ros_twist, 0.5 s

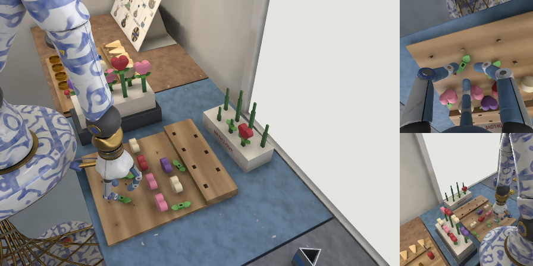R 278 -163 58, 0 0 -100, 77 64 0, 34, tips 0 -25 147, 22 12 147, -21 12 147. Base. Camera 162 -695 792, 40 58 -71, 84 -54 4

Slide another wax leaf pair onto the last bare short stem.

twist: {linear: {x: -0.001, y: -0.003, z: -0.050}, angular: {x: 0.00, y: 0.00, z: 0.02}}
gripper: {position: 0.034}
thumb: {thumb_x: 0.000, thumb_y: 0.000, thumb_z: 0.000}
index: {index_x: 0.000, index_y: 0.000, index_z: 0.000}
middle: {middle_x: 0.000, middle_y: 0.000, middle_z: 0.000}
cmd_vel: {linear: {x: 0.000, y: 0.000}, angular: {z: 0.000}}
